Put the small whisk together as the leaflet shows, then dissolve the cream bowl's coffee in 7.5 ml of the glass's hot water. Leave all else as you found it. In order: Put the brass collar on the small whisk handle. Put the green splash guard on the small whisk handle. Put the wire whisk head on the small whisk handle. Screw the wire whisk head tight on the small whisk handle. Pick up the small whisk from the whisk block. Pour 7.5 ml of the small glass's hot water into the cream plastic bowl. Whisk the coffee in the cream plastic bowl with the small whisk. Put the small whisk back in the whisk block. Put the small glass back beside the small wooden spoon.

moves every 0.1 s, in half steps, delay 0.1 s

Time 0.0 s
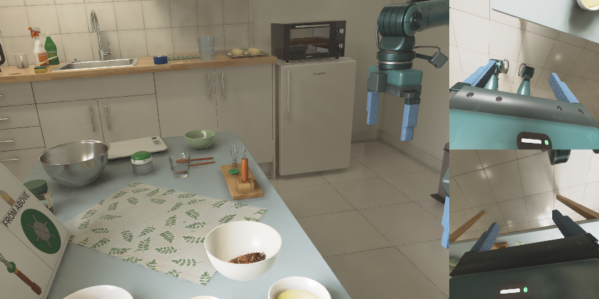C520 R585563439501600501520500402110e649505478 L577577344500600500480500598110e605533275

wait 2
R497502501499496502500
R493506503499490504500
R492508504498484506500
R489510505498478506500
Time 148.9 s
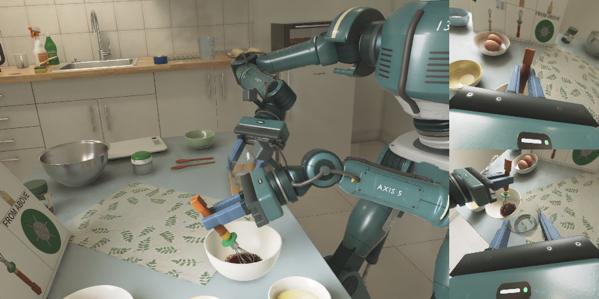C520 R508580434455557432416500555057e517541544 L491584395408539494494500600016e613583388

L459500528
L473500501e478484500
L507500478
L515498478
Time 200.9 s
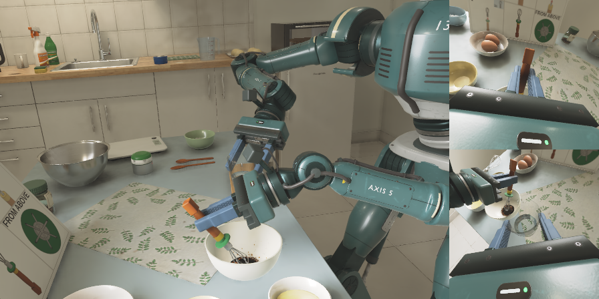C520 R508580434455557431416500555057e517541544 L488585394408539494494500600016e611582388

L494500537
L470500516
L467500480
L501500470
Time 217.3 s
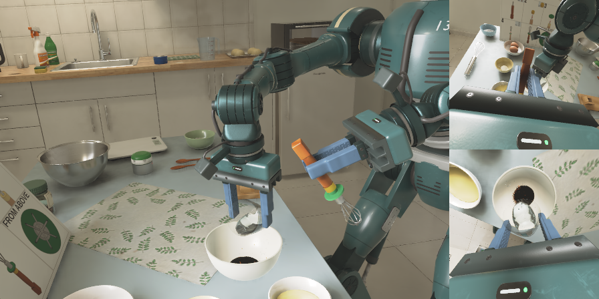C520 R510589399506599509416500555057e528532466 L529555378408539494494500600016e639577366

hold
hold
R500502500492500504500
R500502500484500509500
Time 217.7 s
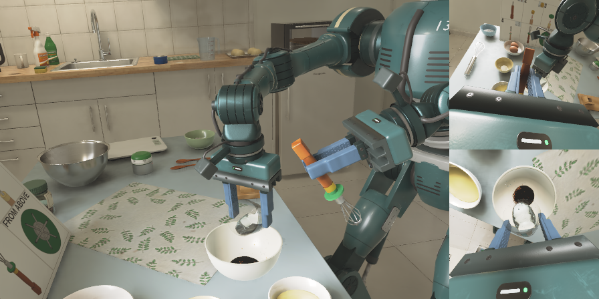C520 R510589399504600507416500555057e526532468 L529555378408539494494500600016e639577366

R499502502483500510500e467500548
R499502502482500512500
R500500500481500514500
R498496499478500514500
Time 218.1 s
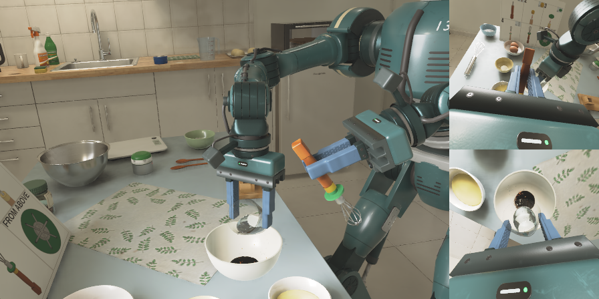C520 R510590399495600493416500555057e519533478 L529555378408539494494500600016e639577366

R498492499478500514500
R500492500479500513500
R500496500487500508500
hold
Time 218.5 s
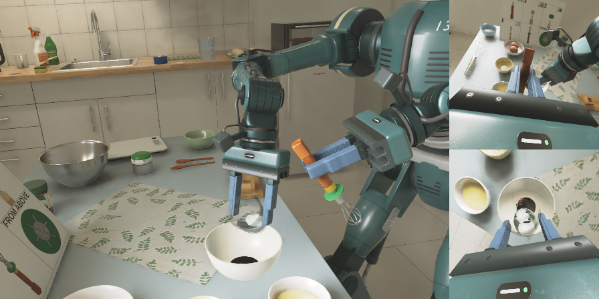C520 R509588399486597478416500555057e516534486 L529555378408539494494500600016e639577366

hold
hold
hold
hold
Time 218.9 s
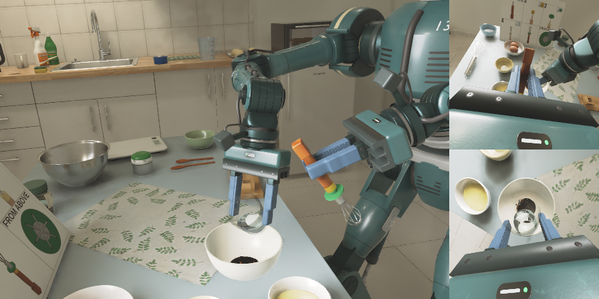C520 R509589399486597478416500555057e516534486 L529555378408539494494500600016e639577366

hold
hold
hold
hold
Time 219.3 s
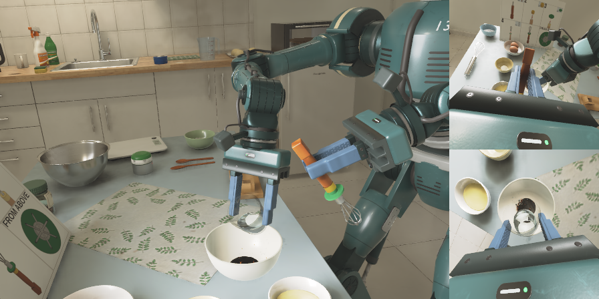C520 R509589399486597478416500555057e516534486 L529555378408539494494500600016e639577366

hold
hold
hold
hold
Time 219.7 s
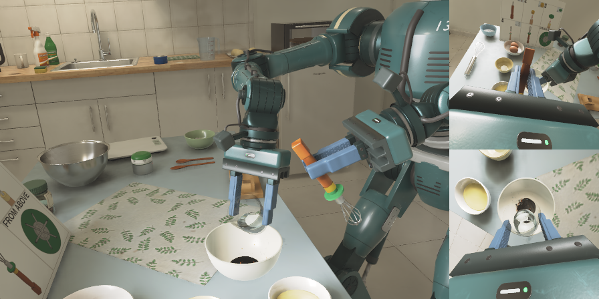C520 R509589399486597478416500555057e516534486 L529555378408539494494500600016e639577366

hold
hold
hold
hold
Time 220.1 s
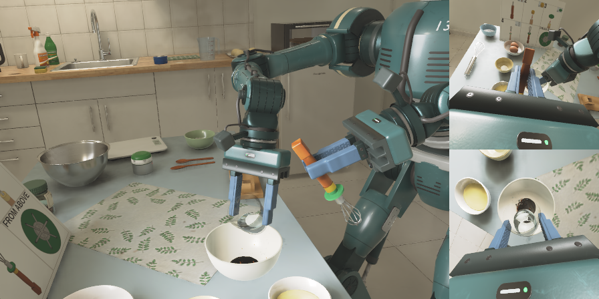C520 R509589399486597478416500555057e516534486 L529555378408539494494500600016e639577366

hold
hold
hold
hold
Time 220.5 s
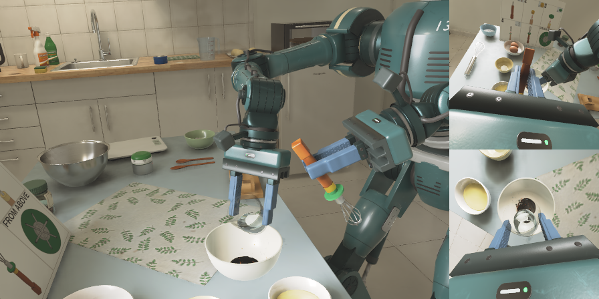C520 R509589399486597478416500555057e516534486 L529555378408539494494500600016e639577366

hold
hold
hold
hold
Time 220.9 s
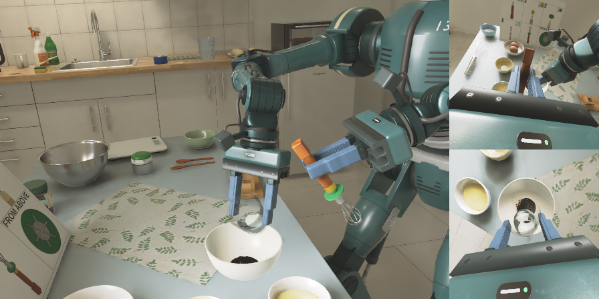C520 R509589399486597478416500555057e516534486 L529555378408539494494500600016e639577366

hold
hold
hold
hold
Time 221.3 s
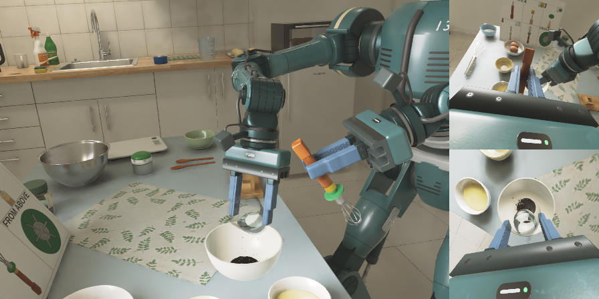C520 R509589399486597478416500555057e516534486 L529555378408539494494500600016e639577366

hold
hold
hold
hold
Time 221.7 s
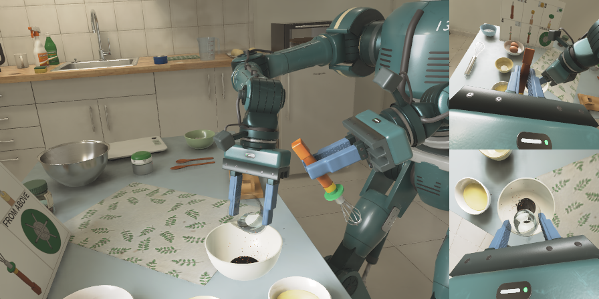C520 R509589399486597478416500555057e516534486 L529555378408539494494500600016e639577366

hold
hold
hold
hold
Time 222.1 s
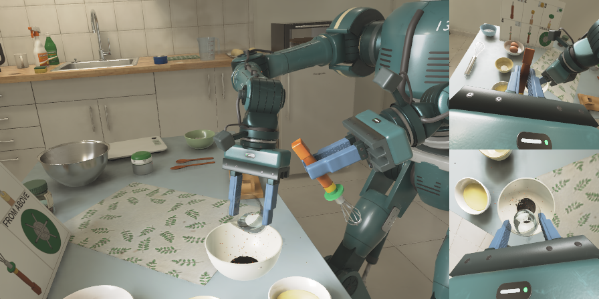C520 R509589399486597478416500555057e516534486 L529555378408539494494500600016e639577366

hold
hold
R500498500497500501500
R498496499490500508500
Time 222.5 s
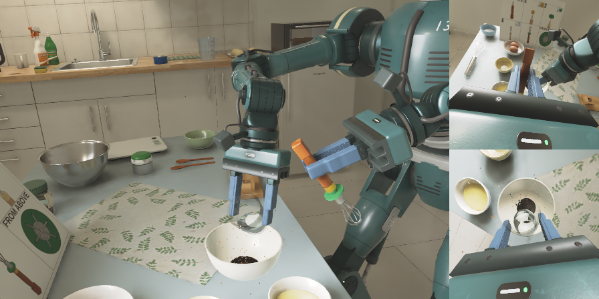C520 R509588399486596478416500555057e516534486 L529555378408539494494500600016e639577366

R497494498481500514500
R497492498475500515500
R498492496474500516500
R498492496476500518500
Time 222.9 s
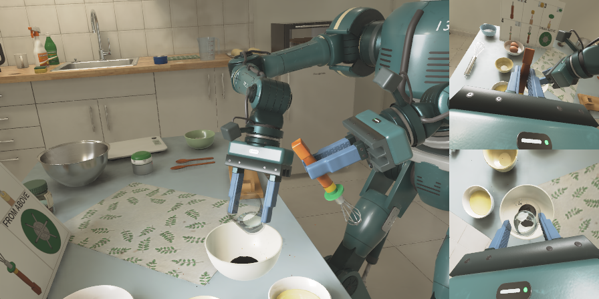C520 R509587398475589462416500555057e513536494 L529555378408539494494500600016e639577366

R498492496477500516500
R497490498475500515500
R498490499474500516500
R500490500476500518500
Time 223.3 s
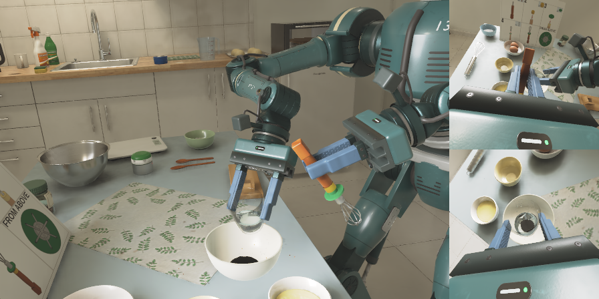C520 R508585397465576446416500555057e512539501 L529555378408539494494500600016e639577366

R499490502477500516500
R498490503475500515500
R498490511477500516500
R500492532485500512500
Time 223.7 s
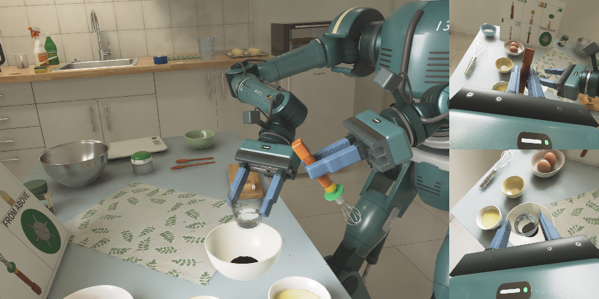C520 R508583399456561434416500555057e512544507 L529555378408539494494500600016e639577366

R500492553492500504500
R498492571
R499494579 L493500503
R499496584 L460508516
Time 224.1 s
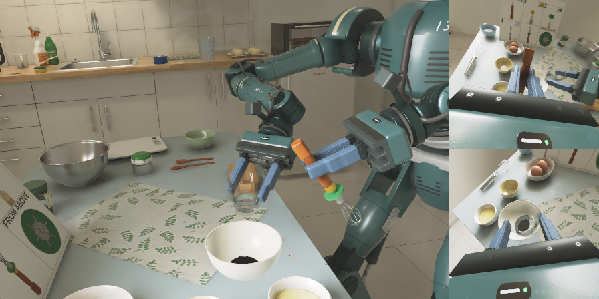C520 R508581413455557431416500555057e512544523 L529555378408539494494500600016e638577366

R498496585 L425516532
R497496580 L411520539
R499496569 L411520539
R500496546 L412520537
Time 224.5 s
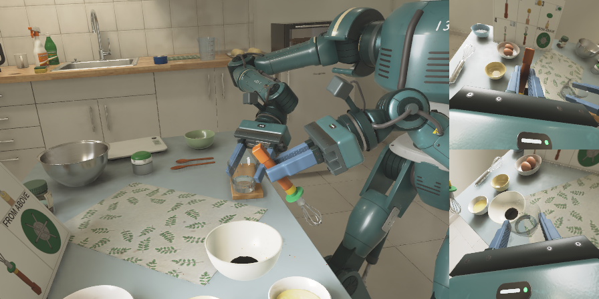C520 R508580431455557432416500555057e515540541 L511559385408539494494500600016e622579373

R499498523 L411522539
L414522538
L420526535
R500500500499500502500 L442542526
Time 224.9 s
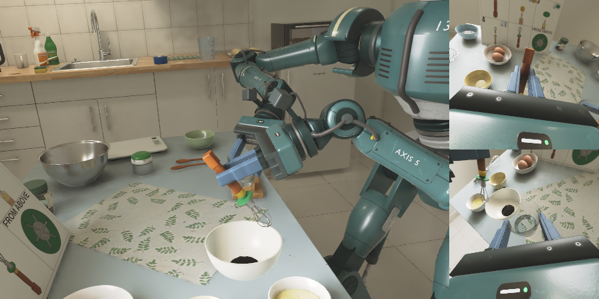C520 R508580433455558432416500555057e516540544 L491565393408539495494500600016e608577383

L463562516
L484578506
L496582502
L502562501
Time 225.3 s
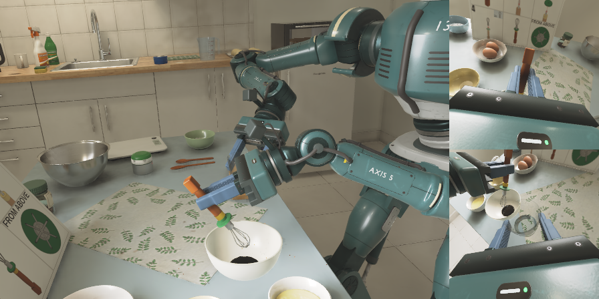C520 R508580434455557431416500555057e516540544 L486580396408539494494500600016e608580388

L502534501
L503514499
hold
hold
